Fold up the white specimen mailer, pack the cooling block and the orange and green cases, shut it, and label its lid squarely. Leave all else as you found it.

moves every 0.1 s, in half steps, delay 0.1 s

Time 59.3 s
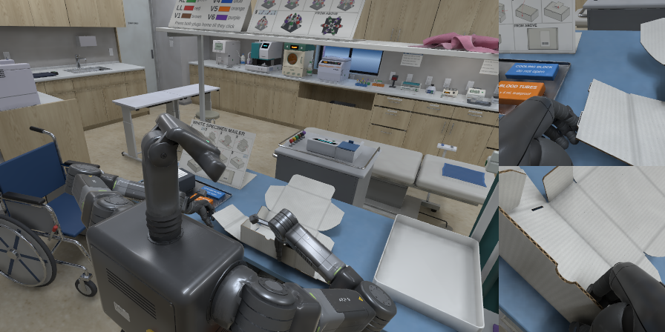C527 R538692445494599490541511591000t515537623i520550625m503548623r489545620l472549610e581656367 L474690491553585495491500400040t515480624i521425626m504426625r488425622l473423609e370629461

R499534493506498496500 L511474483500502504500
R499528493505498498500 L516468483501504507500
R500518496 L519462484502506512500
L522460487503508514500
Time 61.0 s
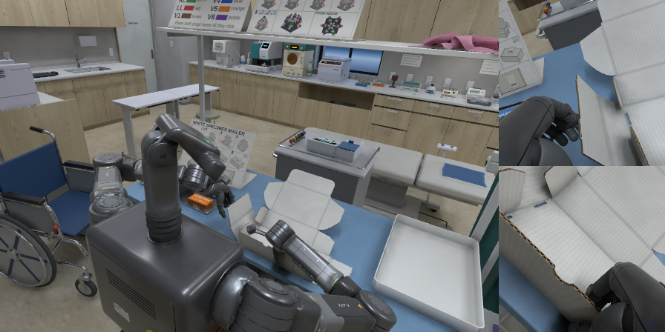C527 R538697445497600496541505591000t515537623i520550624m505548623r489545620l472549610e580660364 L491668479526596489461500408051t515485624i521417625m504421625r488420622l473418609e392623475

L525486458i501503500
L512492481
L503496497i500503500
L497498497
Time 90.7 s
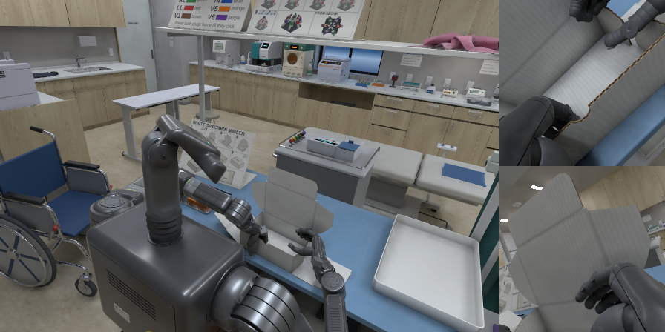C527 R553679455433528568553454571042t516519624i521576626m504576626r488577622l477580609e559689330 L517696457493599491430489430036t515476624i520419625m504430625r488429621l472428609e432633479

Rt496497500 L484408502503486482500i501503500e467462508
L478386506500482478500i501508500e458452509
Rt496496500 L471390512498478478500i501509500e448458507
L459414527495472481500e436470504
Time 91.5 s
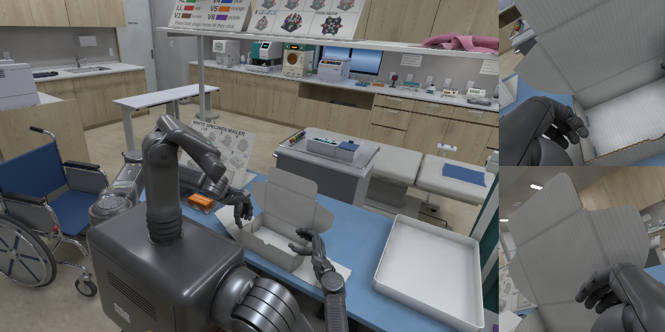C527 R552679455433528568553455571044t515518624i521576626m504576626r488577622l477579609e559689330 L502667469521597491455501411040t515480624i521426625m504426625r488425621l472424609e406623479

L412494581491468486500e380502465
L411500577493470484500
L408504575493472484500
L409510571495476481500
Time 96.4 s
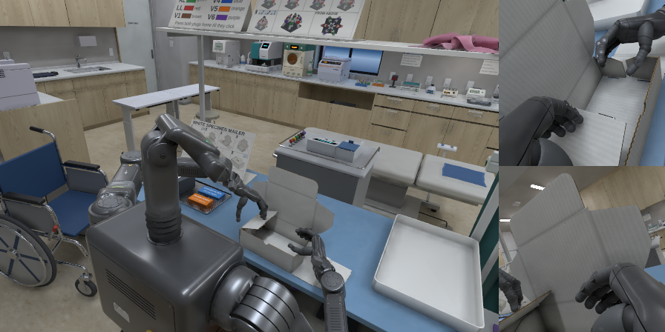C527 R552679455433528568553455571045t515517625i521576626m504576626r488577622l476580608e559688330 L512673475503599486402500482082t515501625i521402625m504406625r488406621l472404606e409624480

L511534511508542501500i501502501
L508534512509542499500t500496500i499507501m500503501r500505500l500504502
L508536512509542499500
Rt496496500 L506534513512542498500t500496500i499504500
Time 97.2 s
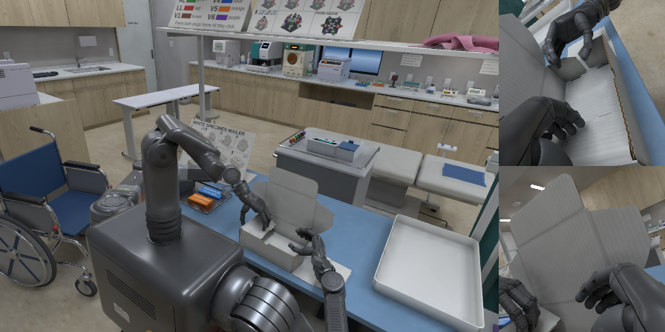C527 R553679455433528568553455571044t515517624i521576626m504576626r488577622l476580609e559689330 L515685480500600499407500536068t515494625i521409626m504412625r488412621l473410609e418632480

L497528518502542501500t502479497i500512500m500507500r500502500
L497522514501536503500t499511501i500501500m500503501r500505500l499503500
Lt498518502i500498500m500500501l500504500
L501506503t498518502
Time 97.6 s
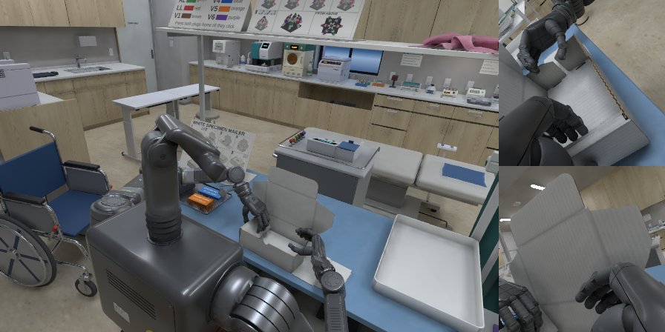C527 R552679455433528568553455571044t515517624i521576626m504576626r488577622l476580609e559689330 L515689483501600500420501560036t516472623i521423626m504421625r488417621l473415609e424636479

L499500502500500500500t500505500
Li500500499
R496516500 Lt500497499
L499502502502500501500t500498500r500502500l500503500
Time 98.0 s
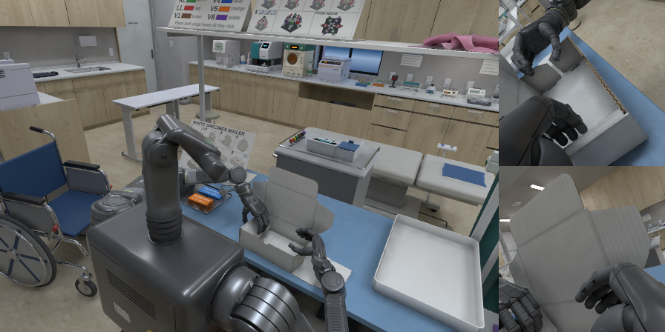C527 R553679455433528568553455571044t515517624i521576626m504576626r488577622l477580609e559689330 L515690483500600500422500563052t515487624i521420625m504420625r488420621l473418609e425637479

Rl495497501 L501510498506504507500t500495500r500505500l500506500
Rl493497502 L501520492512508513500
Rl494497501 L501526487513510516500t500496500i500500501r500505500l500505500
L501524487513510516500t500496500r500499500l500505500
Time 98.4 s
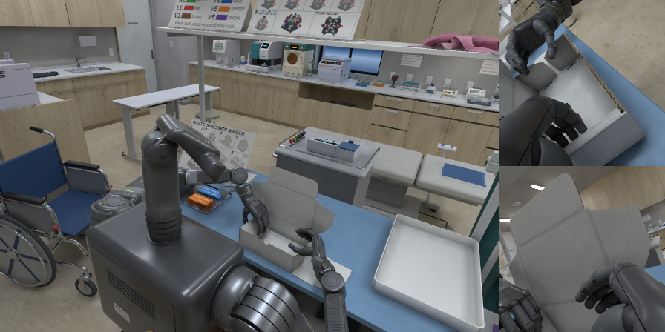C527 R553679455433528568553455571044t515517624i521576626m504576626r488577622l477580609e559689330 L515692483497600503424495564048t515483624i521419625m504420625r488424621l473423609e426636479

L500516494509508510500t500496500l500505500
Lt500496500l500505500
L499502502t500496500l500505500
L497500501500502500500l500505500
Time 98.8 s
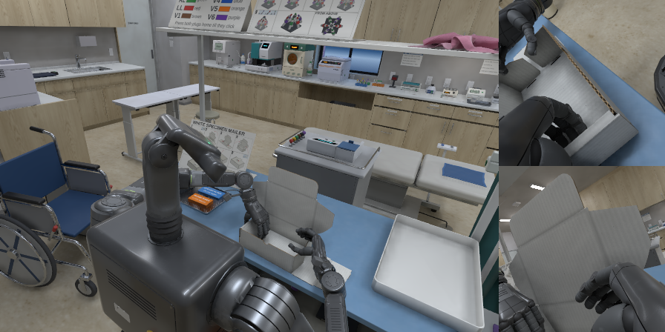C527 R553679455433528568553455571044t515517624i521576626m504576626r488577622l477580609e559689330 L515695481490599510428486568044t515478624i521418626m504420625r488423621l473429609e430636479

Rl495496501 Lt500497500l500505500
L497500501t500497500l500505500
L497500503495500496500t500497500i500500499l500505500
L493500506489500489500t500497500l500499500e487508501
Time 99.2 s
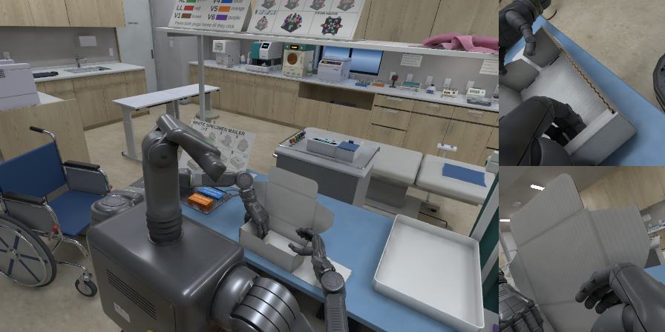C527 R553679455433528568553455571044t515517624i521576626m504576626r488577622l477580609e559689330 L514695482490599510428486568040t515475624i521418626m504420625r488423621l473435609e430636479

L493500508484500485500t500501500l500492500e478512500
L493500508483500483500t501488497i500508500m500504500r500501500l500487500
L493500508481500482500t500492498i500506500m500503500
L492498510482500480500t500496499i500504500l500495500
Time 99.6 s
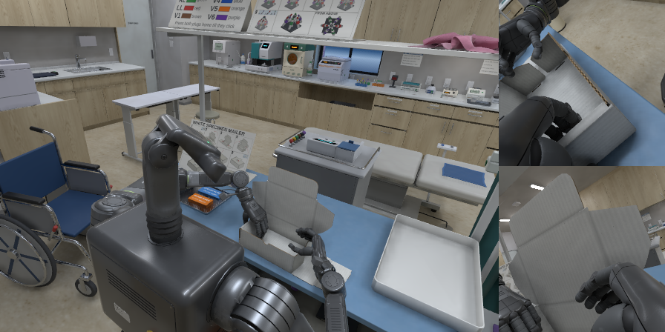C527 R553679455433528568553455571044t515517624i521576626m504576626r488577622l477580609e559689330 L513696482498600501428498569036t516471624i521419625m504420625r488423621l473428609e426638479

Rt497496501 L493500506481500482500t500497500i500504500m500502500r500501500
Rl494496500 L494500504484500485500t500496499i500505500
R496512500501500503500 L497500503490500492500t500495499m500503500
R496508500504500500500 Lt500494498i500506499m500503499r500501500
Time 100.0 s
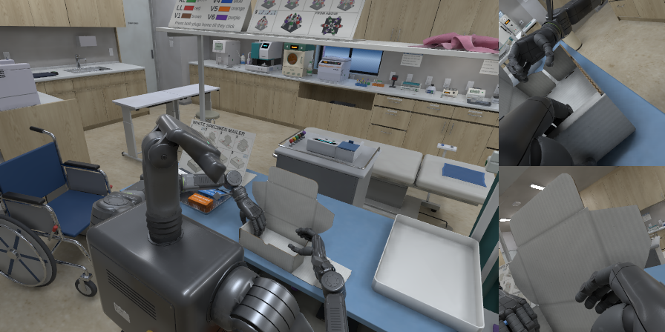C527 R553679455433528568553454571046t514515625i521576626m504576626r488577622l477580609e559689330 L512696483512599489429516568027t516466623i521423625m504424625r488424621l473423609e422644477

R496500500509498495500t498499499 Lt501493498i500506499m500503499
R496494499513498494500t498500499 Lt501492498i500506499m500503499r500501500
R496494499510500496500t498500499l495498501 Lt501492498r500502500
Rt498500499 Lt501491497i499506499m500502500
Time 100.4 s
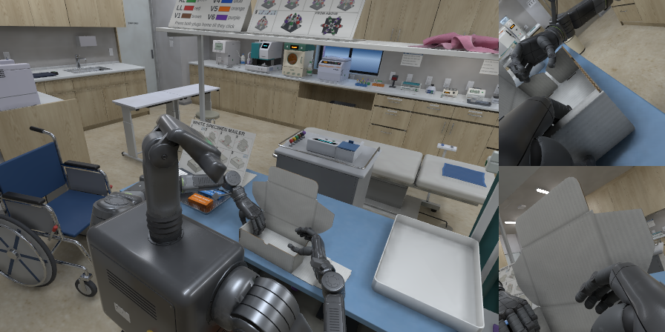C527 R552678455433528569551449570046t514516625i521576626m504576626r488577622l473577609e556691331 L512696483512599488429517568022t516463622i521426625m504427624r488425621l473423609e422644477

Rt499500499 Lt501491497i499507499m500503500r500502500
Lt500491497r500502500
Rl500499500 Li500506499
Rt501500500l501500500 Lt501492497m500502499r500502500
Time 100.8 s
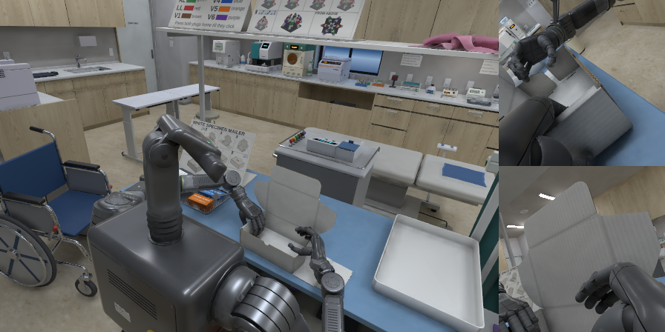C527 R552678455434527570551447568045t513516624i521576626m504576626r488577622l470577610e554692331 L512696483512599488429517568013t516459621i520430624m504430624r488427621l473423609e422644477

Rl500501500 Lm500502500
Rl499500500 Li500505499r500502500
Rt500501501l499500500 L499498497t501493498
L498498499499500497500t501491497i500506499m500502500r500502500
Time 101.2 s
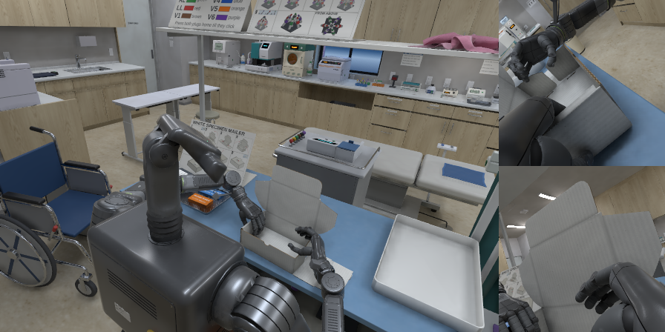C527 R552678455434527570551447568045t515516624i521576626m504576626r488577622l471578609e554692331 L512696483512599488429517568011t516458621i521431624m504432624r488430621l473423609e422644477

L498498499497500497500t501487495i500508498m500503499r500502500
Rt500501500 L497496501495500496500t502484493i500510498m500504499r500503499
Rl499500500 L496496500497500497500r500503499
Lt502485494i499510498m500504499
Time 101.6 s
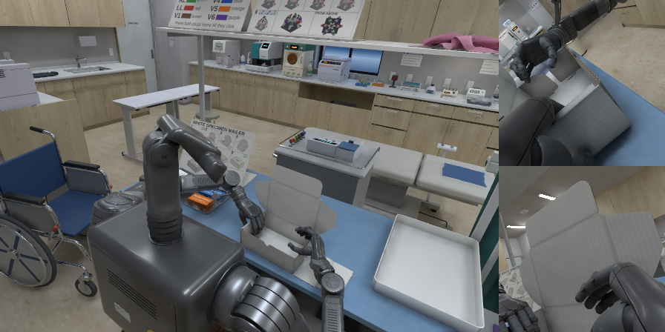C527 R552678455434527570551447568044t515517625i521576626m504576626r488577622l471578609e554692331 L512696484514598487429519568007t516455621i521433624m504434624r488432621l473423609e422644477

L498496499499500497500t502482492i499511497m500504499r500502500l500501500
Lt502481491i499512497m500504499
Lt503479489i500512496m500504498
Lt503478488i500513496m500505498r500502500l500501500
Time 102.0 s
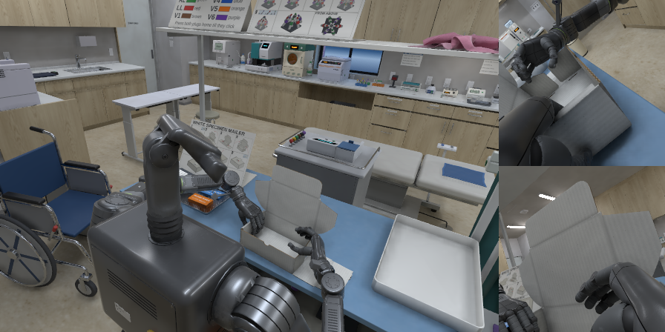C527 R552678455434527570551447568044t515518625i521576626m504576626r488577622l471579609e554692331 L512696484514598487429519568004t516455621i521435624m504436623r488436621l473424609e421644477

L499496497t503477488
Lt503476487r500502500l500501500
Rt500499499 L496494494t504475486i500514495m501505498r500502500l500501500
Rl499499500
L495494496t504474485i499515495m500506498r500503499l500501500
hold
